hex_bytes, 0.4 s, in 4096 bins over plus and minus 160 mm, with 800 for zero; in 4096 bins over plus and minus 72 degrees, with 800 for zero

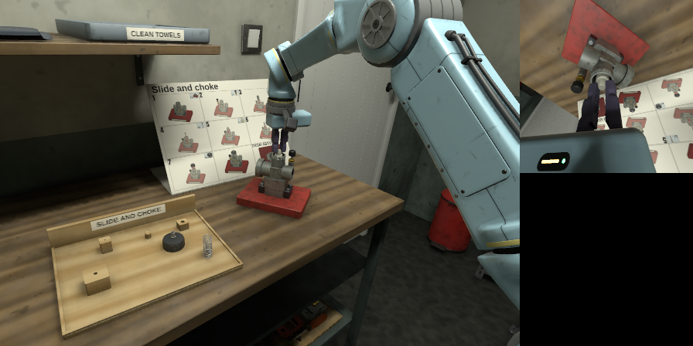R 58 267 738, 0 100 1, -92 1 -40, 10. Base. Camera 420, 2 42 91, 100 -6 0

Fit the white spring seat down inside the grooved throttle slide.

800800858800800800FFF800800800
